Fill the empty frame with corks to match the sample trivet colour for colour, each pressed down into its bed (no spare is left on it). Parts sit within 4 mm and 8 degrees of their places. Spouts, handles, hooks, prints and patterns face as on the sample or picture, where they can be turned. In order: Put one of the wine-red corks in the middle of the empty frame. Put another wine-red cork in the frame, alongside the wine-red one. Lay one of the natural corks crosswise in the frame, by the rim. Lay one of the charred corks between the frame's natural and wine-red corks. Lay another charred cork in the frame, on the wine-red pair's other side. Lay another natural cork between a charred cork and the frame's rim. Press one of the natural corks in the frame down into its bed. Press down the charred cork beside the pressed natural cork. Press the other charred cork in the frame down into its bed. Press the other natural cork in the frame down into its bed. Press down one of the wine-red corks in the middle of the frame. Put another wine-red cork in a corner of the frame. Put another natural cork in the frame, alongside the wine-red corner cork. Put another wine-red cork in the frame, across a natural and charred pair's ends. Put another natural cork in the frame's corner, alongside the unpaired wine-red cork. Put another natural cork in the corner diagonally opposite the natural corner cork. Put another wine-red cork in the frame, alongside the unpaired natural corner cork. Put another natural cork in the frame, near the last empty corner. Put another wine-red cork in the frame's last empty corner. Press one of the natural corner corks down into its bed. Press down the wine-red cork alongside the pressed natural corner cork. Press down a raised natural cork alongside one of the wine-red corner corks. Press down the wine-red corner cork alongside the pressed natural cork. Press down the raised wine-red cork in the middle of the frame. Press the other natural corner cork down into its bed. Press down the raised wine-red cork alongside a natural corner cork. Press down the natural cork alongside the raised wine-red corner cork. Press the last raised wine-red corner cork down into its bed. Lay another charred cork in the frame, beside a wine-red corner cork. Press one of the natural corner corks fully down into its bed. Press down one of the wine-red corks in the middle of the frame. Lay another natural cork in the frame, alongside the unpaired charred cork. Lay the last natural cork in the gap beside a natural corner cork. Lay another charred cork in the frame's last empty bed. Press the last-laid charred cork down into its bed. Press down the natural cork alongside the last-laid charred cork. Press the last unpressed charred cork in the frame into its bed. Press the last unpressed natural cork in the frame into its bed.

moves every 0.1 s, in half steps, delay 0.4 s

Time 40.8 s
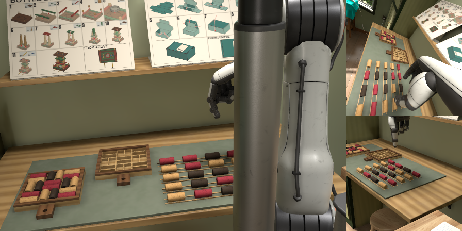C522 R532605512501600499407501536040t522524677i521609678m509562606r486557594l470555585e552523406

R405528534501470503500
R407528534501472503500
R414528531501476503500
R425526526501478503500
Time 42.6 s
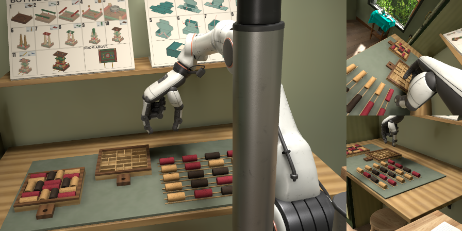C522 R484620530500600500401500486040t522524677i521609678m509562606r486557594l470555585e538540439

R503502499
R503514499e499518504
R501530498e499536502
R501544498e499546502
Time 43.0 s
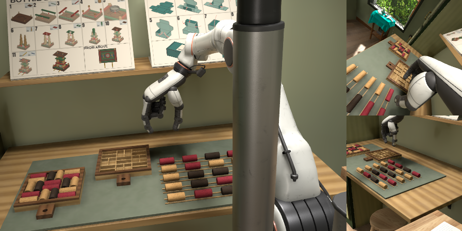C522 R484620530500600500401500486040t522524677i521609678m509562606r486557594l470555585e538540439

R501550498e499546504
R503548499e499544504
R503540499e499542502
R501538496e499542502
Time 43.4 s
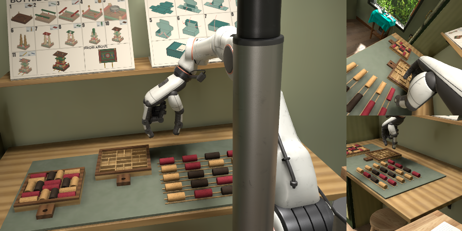C522 R484625530500600500401500486040t522524677i521609678m509562606r486557594l470555585e538543439

R501538496e499542502
R501530498e500542500
R503514499e500528500
hold
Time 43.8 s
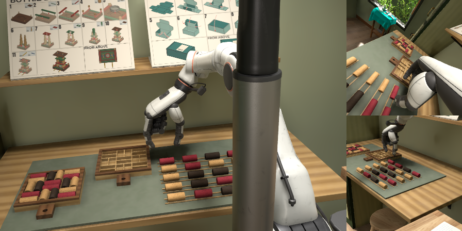C522 R484637530500600500401500486040t522524677i521609678m509562606r486557594l470555585e538555440

hold
hold
R501500498
R501500498t500503500i500498500
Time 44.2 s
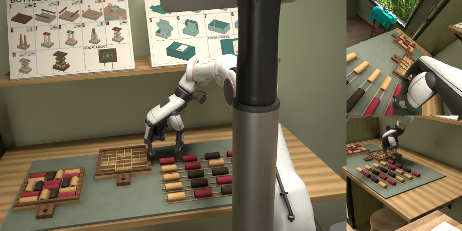C522 R484641530500600500401500486040t522524677i521609678m509562606r486557594l470555585e538561439

R506518502t500506500i500495500
R510540508500502500500t500506500
R508540507t500505500i500495500
R504526501t500505500i500495500
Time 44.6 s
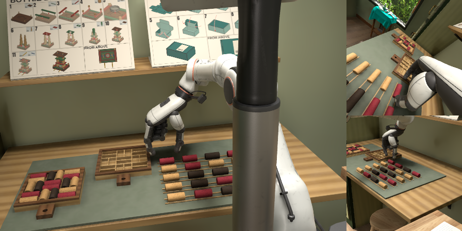C522 R484641530500600500401500486040t522524677i521609678m509562606r486557594l470555585e538561439

R501512498i500495500
Rt500508499i500492499m500500499r500500499l501500499
Rt501521495i502479495m500500496r500500496l501501497
Rt503530492i504471492m500499495l501501496
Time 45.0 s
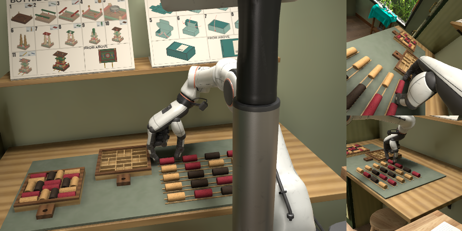C522 R485648531500600500401500487031t522530677i521604678m509562606r486557594l470555585e538562441

R503482499t502525494i503475494m500500495r500500496
R501462498t502522495i503477495m500500495r500500496l501501496
R487446500503500499500t501519496i502480496m500500495r500500496
R468444501504500495500t501516496i502483496m500500496r499500496l500501497
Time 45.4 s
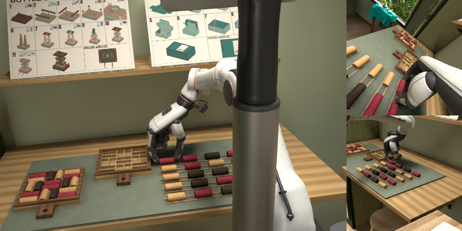C522 R485649531500600500401500487026t521533676i521601678m509562603r486557592l470556583e538563441

R440452506506500494500t501513497i501486497m500500496r499501496l500500497
R417466511508500495500t501510498i501489498m500500496r500501496l500501497
R404484512509500493500t501510498i501490498m500500496r500501496l500501497
R402496513511502493500m500501497r500501497l500501497
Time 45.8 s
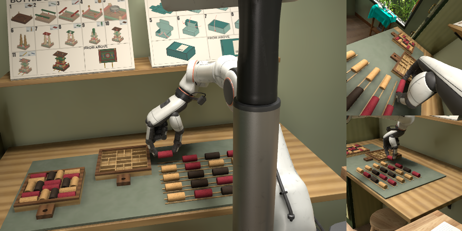C522 R483641531501600502401501487026t521534676i522601678m509561597r486557587l470557578e538562440

R407502511510500495500t500509498i501491498m500502497r499501497
R417504511510500497500t500511498i501490498r499502498l500501498
R433504508508500496500t501512498i502488498
R451504506507500498500t501516497i502485497r500502499
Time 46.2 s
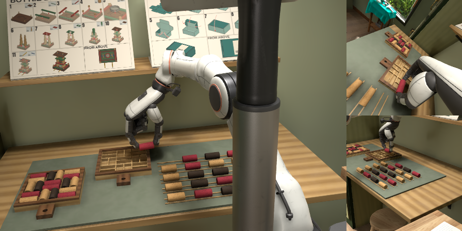C522 R465635534507600507401508487027t521533676i521601678m509561592r486558582l469558574e530565442

R473502503m500501500
hold
Rt501515497
hold
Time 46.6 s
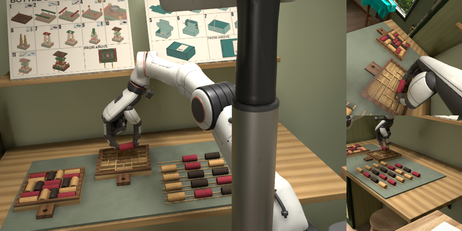C522 R449636537511599512402513488028t521533676i521601678m509563589r486560580l469560572e520572446

hold
R504524501
R505548504
R504546501499500502500
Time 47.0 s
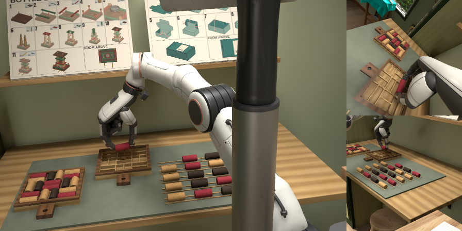C522 R446636537511599513401512488028t521533676i521601678m509564589r486561579l469560572e519574446

R503522499
R499506497501500504500
R496500499500500506500
R498498499
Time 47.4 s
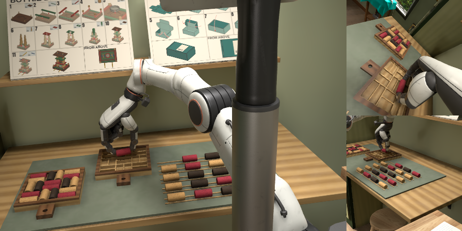C522 R446644538510599513401512488028t521533676i521601678m509564589r486561579l469560572e519574446

R499498497t501514497i502486497
hold
Rt501514498
R503498499501500503500t501511498i501490498
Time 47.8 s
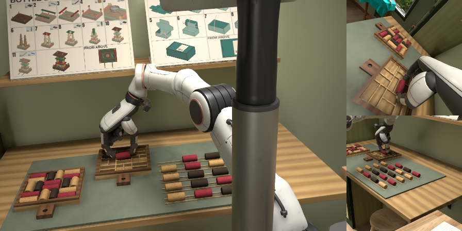C522 R446645538508599513401509488028t521533676i521600678m509564589r486561579l469560572e519574446

R505500498500500511500t500504500i500497500
R509500499498500516500t500500499i500501500
R508498501498500512500t500499500i500502500
Rt500499500i500502500
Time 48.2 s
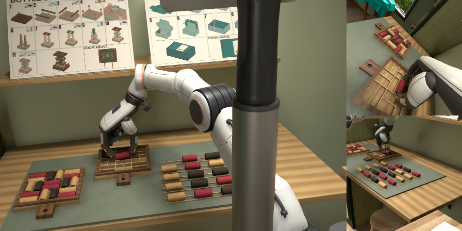C522 R445645538507599513401509488028t521532676i522600678m509564589r486561579l469560572e519574446

R503500499499502502500t500498500i500502500
R503494499t500495500i500505500m500499502r500499502l500499502
R505470498t500493500i500506500m500499508r500496505
R513448498500498500500t501495500m500497511r500497509l501497507
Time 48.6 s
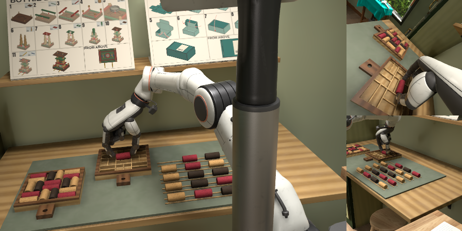C522 R446646538499599512401501488032t521530676i521602678m509564589r486561579l469560572e522572446

R541456498498498499500m500498511r500499506l501498504
R571480498496500501500m500499508r500500504l501498507
R594494494494500500500r500500503l501499506
R607496492492498499500l501499506
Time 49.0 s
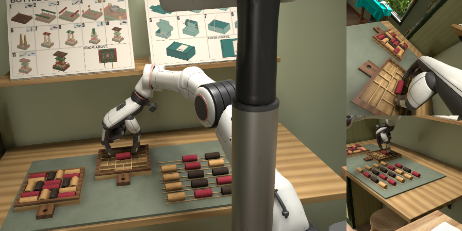C522 R446642538499599512401500489039t521525676i521608678m509563594r486558583l468559574e522571445

R612498491492498499500m500501501r500500503l501500503
R613500494492500497500r500500503
R611500493492500497500r500500503
R609502493492498497500
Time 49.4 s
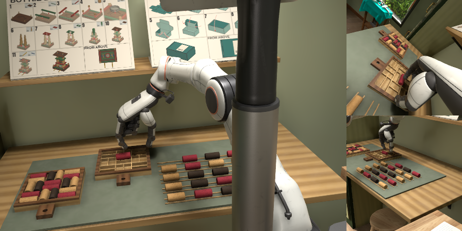C522 R462638537499600509401500488040t522523676i521609678m509561604r486557590l470556582e528567443

R603508492492498497500
R590512492492500497500
R570512494492500497500
R551510495
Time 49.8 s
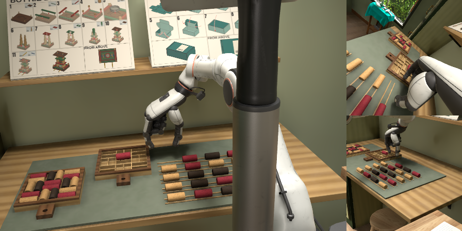C522 R489638535498600504401499487040t522523676i521609678m509562605r486557593l470556584e540562441

R527508497
hold
hold
R501498498
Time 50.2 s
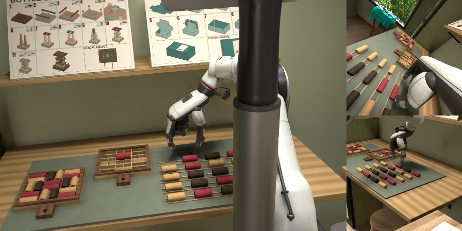C522 R505640534499600501401499487040t522523676i521609678m509562605r486557593l470556584e545561441

hold
hold
R501522498t499504500i500498500
R501542496500498500500t499506500i500495500
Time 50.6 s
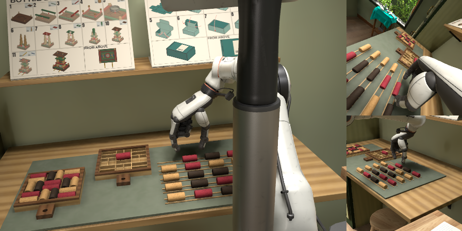C522 R506641534500600500401500487040t522523676i521609678m509562605r486557593l470556584e546561441

R501540496
R501522498t500505500i500495500
R501510498t500504500i500495500
Rt500504500
Rt501509498i501490498m500500499r500500499l500500499
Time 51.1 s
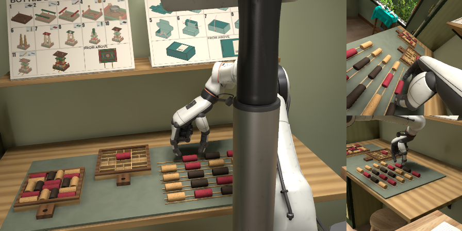C522 R506647534500600500401500486035t521528676i521606678m509562605r486557593l470556584e546562442

R503494499t502524494i503476494m500500496r500500496l500500497
R503478499t503534491i504467490m500500495l501500496
R499458497t503531492i504470491m500500495r500500496l501501496
R484446496501500498500t503529493i504471492m500500496r500500496l501501496
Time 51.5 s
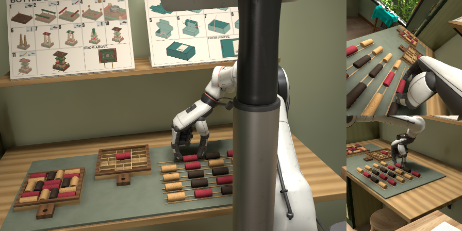C522 R506649534500600500401500486028t521532676i522601678m509562605r486557593l470556584e546563443

R463446495499500496500t502526493i503474493m500500496r500500496
R437456497500500494500t502523494i502477494m500500496r500501496l500501497
R417468495502502494500t502520495i502479495m500500496r500501496l500501497
R408486495502502494500t502518496i503481496m500500496r500501496l500501497
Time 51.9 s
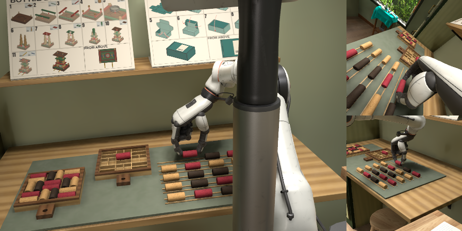C522 R506643534500600500401500486026t521534676i522600678m509562599r486557589l470556580e546562442

R405494493501500496500t501517496i502482496m500500496r499501496l500501497
R405500493503500497500t501516497i502483497m500501496l500501497
R405498493503502497500r499502498
R405498493503502497500i502484497m500501498l500501499
